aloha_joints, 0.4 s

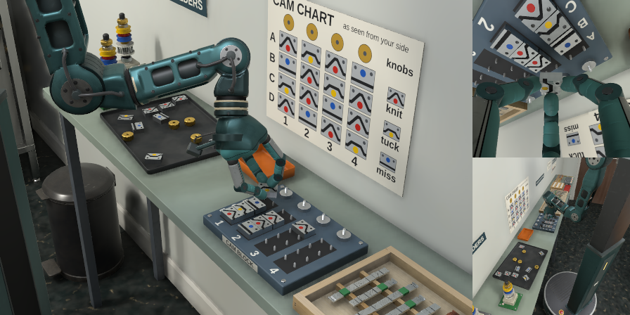R joints -11 1 103 -29 -106 -45, 442 17 97, 44 7 -90, 50 81 31, 17, tips 0 -22 152, 18 11 152, -7 4 146. Torso joints 824. Base. Camera 462 -976 729, -7 86 -50, 100 7 -1
[-0.195, 0.011, 1.800, -0.505, -1.855, -0.791, 0.12, 0.000, -0.022, 0.152, 0.018, 0.011, 0.152, -0.007, 0.004, 0.146, 0.824, 0.000, 0.000, 0.000]

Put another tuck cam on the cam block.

[-0.041, 0.169, 1.526, -0.515, -1.921, -0.400, 0.02, 0.000, -0.013, 0.148, 0.006, 0.003, 0.146, -0.007, 0.004, 0.147, 0.824, 0.000, 0.000, 0.000]
